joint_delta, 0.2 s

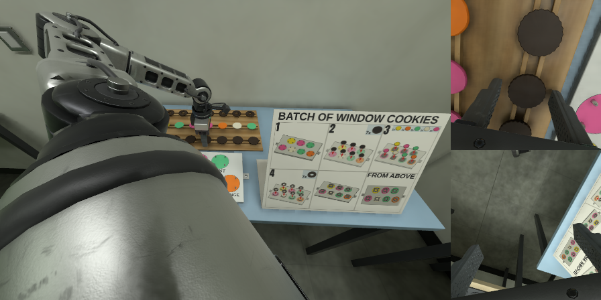R joints 112 42 -66 115 -56 115 -95, 305 -152 400, 0 0 -100, 0 100 0, 110. L joints 62 99 -95 108 -97 58 -24, 264 494 29, 0 0 -100, -58 -82 0, 58. Torso joints 479. Base. Head 57 50. Camera 82 65 498, 35 54 -77, 84 -54 0

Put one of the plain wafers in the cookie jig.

L500501500502499500502480 B500500500 E500500
